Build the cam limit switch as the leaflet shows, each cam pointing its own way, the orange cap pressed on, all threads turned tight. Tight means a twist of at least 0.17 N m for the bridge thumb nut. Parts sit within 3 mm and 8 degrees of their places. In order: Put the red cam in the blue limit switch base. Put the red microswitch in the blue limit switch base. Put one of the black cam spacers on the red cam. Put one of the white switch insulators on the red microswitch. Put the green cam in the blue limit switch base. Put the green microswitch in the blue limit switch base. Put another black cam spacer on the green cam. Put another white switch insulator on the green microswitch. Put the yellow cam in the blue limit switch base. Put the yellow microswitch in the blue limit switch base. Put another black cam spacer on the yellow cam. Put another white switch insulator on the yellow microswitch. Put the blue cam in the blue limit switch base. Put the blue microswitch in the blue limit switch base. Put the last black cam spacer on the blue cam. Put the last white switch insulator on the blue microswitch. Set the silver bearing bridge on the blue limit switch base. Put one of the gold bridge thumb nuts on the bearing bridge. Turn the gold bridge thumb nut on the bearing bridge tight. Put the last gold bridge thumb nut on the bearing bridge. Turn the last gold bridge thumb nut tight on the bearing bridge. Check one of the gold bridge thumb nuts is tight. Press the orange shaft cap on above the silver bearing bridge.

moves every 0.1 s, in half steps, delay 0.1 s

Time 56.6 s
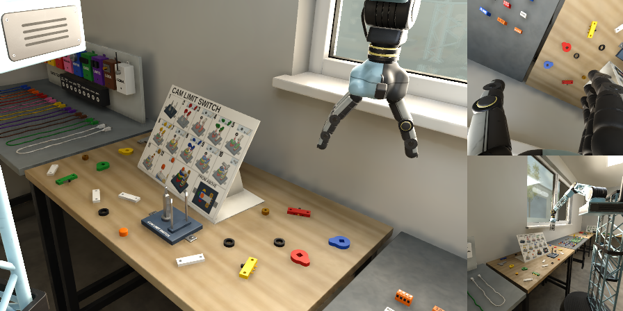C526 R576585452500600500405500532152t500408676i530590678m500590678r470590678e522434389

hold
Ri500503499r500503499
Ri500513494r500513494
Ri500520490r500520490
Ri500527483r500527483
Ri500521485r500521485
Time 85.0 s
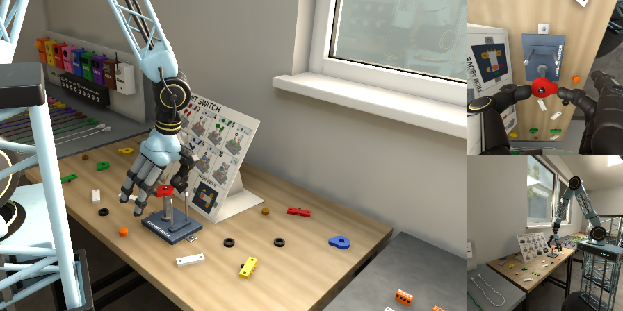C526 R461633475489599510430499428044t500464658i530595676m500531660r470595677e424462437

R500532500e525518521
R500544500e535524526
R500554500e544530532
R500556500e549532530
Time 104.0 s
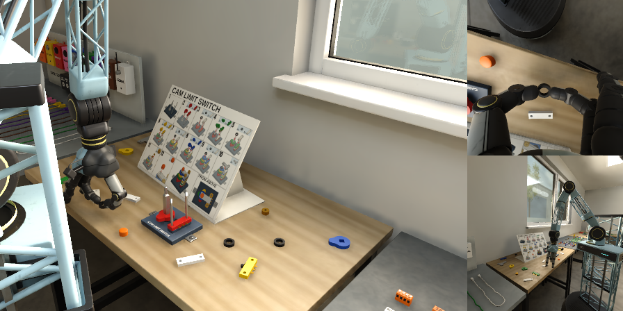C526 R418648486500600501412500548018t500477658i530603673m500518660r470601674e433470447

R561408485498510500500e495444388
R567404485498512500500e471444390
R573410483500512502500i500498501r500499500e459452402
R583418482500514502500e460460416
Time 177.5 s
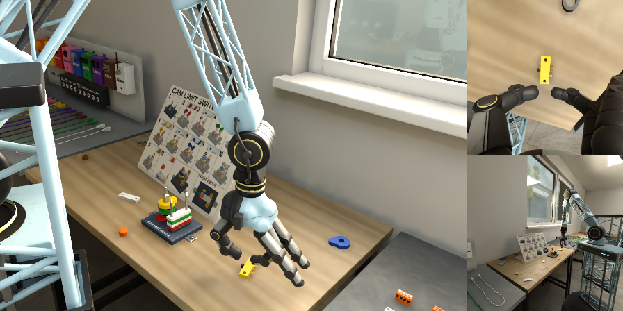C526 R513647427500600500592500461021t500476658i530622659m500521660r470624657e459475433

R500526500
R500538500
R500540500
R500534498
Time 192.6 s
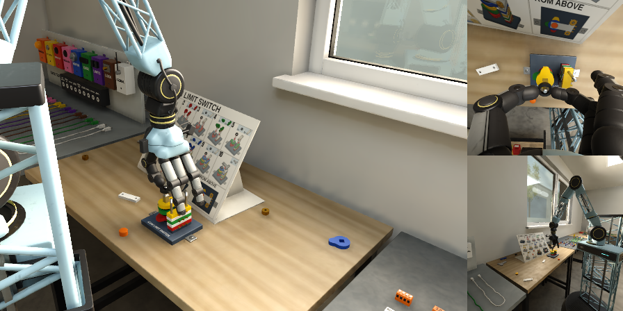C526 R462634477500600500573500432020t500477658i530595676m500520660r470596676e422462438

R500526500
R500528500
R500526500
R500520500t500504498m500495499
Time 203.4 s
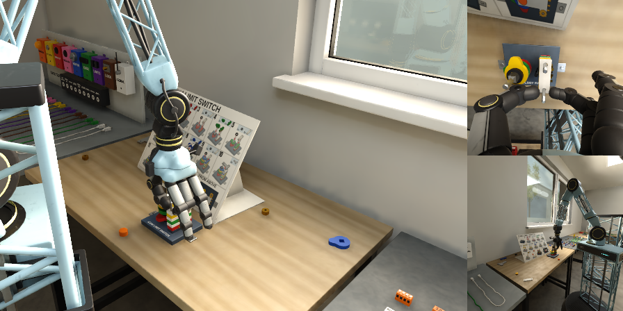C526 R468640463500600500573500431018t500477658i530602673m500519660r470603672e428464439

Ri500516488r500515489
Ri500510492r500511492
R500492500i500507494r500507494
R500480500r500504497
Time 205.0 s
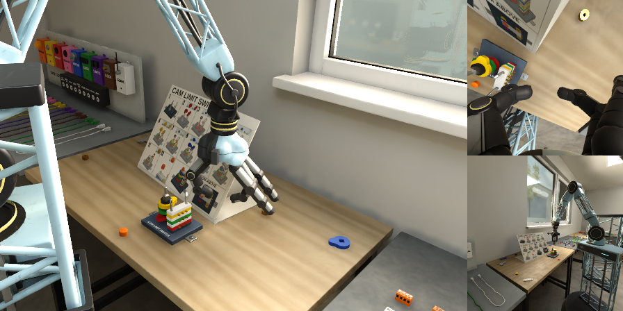C526 R505631462500600499598500482043t500465658i530624657m500532660r470625657e447468433

R633530492502442498500
R631530492502442498500e601554481
R630530494500442498500e597556477
R630530494500442498500
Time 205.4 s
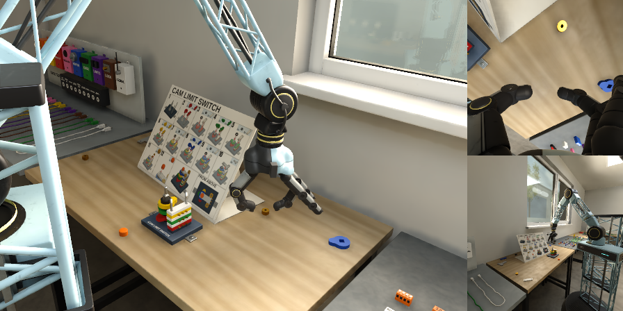C526 R528636461499600500599501517043t500465658i530624657m500532660r470625657e462476432

R630530494502442498500
R628530494502444498500
R624528494502446498500
R608524495500454498500
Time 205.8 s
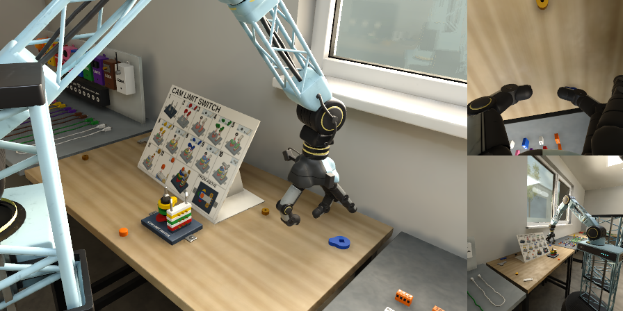C526 R557643460499600500581501558044t500465658i530624657m500532660r470625657e485493426

R588520496500462498500
R562514497502472498500
R540510498502482498500
R520504499
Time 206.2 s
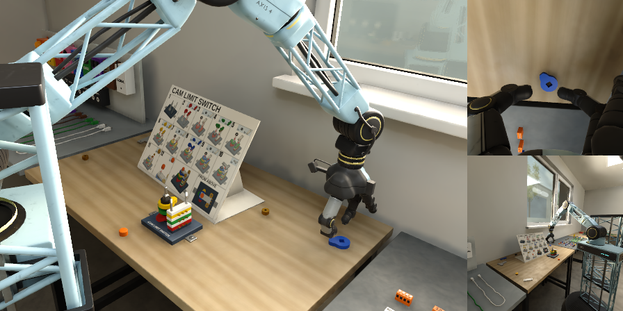C526 R574647459499600500564501577044t500465658i530624657m500532660r470625657e494503423

R506500502500496498500
hold
R498500500500500498500
hold
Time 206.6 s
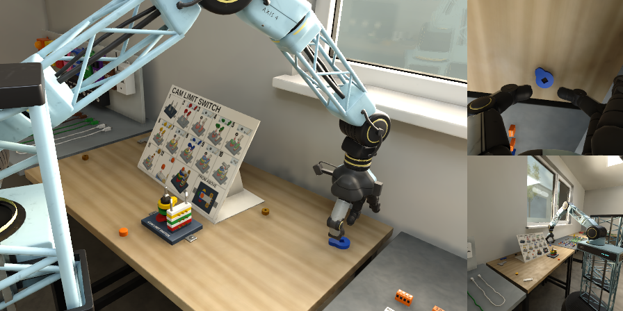C526 R575647459500600500562500579044t500465658i530624657m500532660r470625657e494503423

hold
R500498500
hold
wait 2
R498508502
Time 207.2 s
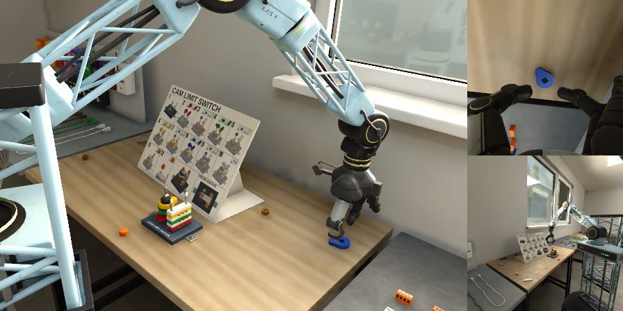C526 R575647459500600500562500578044t500465658i530624657m500532660r470625657e494503423

R498518502
R498528504
R498532502
R498532502500502500500
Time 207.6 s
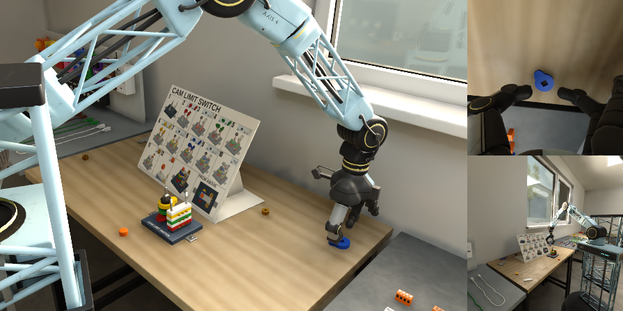C526 R575652460500600500562500578044t500465658i530624657m500532660r470625657e496505424

R498526500
R500518500
R498512500t500504500m500498500
R498508500t500507500m500495500
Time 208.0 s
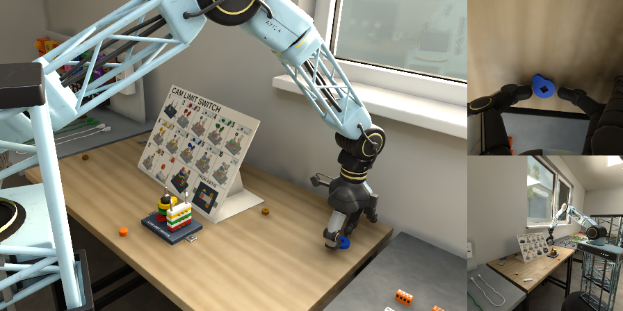C526 R575656460500600500563500578043t500466658i530624657m500532660r470625657e497508425

R500506500m500495500
Rt500505500m500495500
Rt500499500m500499500
Rt500501499i500498501m500496498r500499501
Ri500494505m500495498r500496503
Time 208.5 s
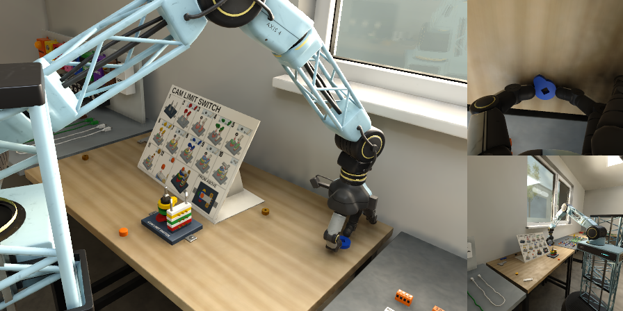C526 R575657460500600500563500578035t500470658i530624657m500528660r470625657e497508425

Rt500502498i500494505m500495498r500495505
Rt500503499i500495504r500495504
Ri500494505r500493505
Ri500494505m500496499r500494505
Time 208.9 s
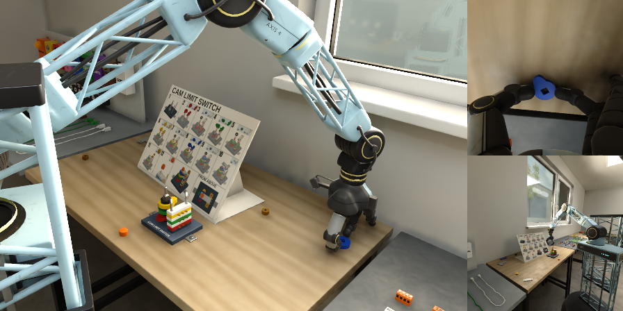C526 R575657460500600500563500578034t500470658i530617663m500527659r470619662e497508425

Ri500494504r500494504
R498494500i500495503m500495499r500495503
R498482500t500504498i500495503m500494498r500496502
R494464500500494500500t500505498i500494504m500493498r500494504
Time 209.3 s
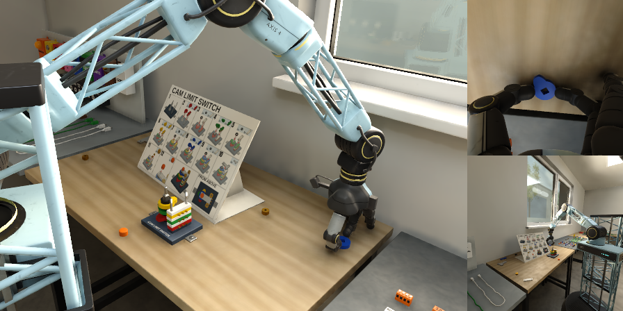C526 R574656460500600500563500578034t500470658i530610668m500527660r470611667e497507425

R484446499500482500500i500493504m500492498r500493504
R462434500500462500500t500506497i500493504m500491497r500492505
R434428501500440500500i500494503m500490496r500493504
R414426504500420500500t500507497i500494503r500493503
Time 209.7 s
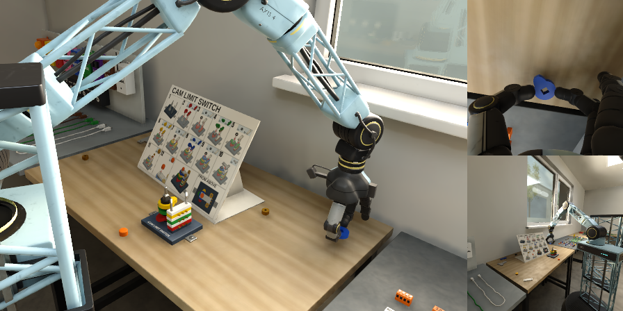C526 R570646460501600500548500588033t500470658i530603672m500527660r470603672e490497420

R404422503500410500500i500494503r500494503e443420445
R400420501498404502500e439422441
R398418501498404502500
R396418503498404502500
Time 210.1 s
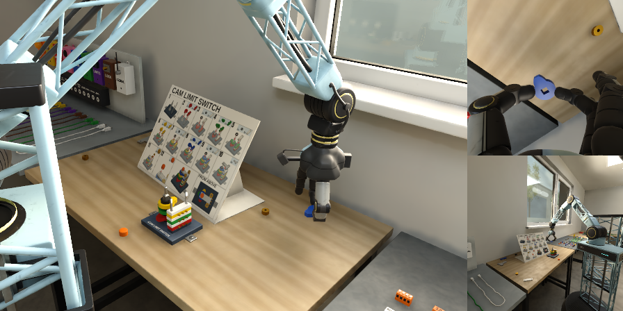C526 R553632460501600500496500600033t500470658i530597675m500527660r470597675e481484412

R394420503500404502500i500498501r500498501
R390428499500408502500e418436462
R386438494500416502500e402436489
R378458500498428502500e397442513
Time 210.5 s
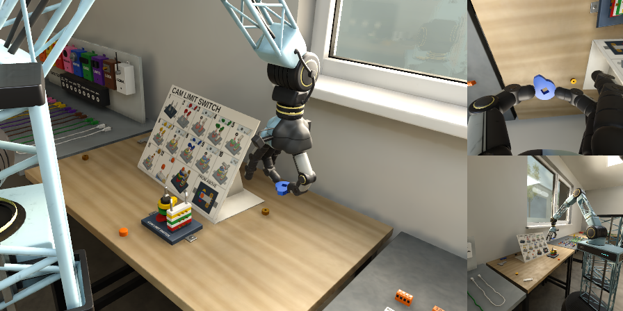C526 R529615459501600501430501571033t500470658i530595676m500527660r470595676e460467402

R373482510498436502500e413456514
R373504520498442504500
R376520528500446504500
R378528536500450502500
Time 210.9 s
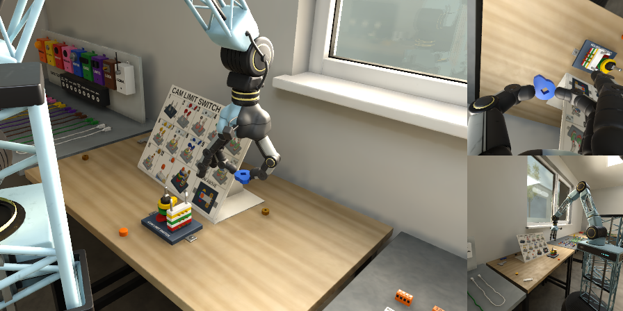C526 R504612461501600500406501534033t500470658i530595676m500527660r470595676e446460404

R382532542500452502500
R382534544500452502500
R384538544500452502500
R392536539500456502500
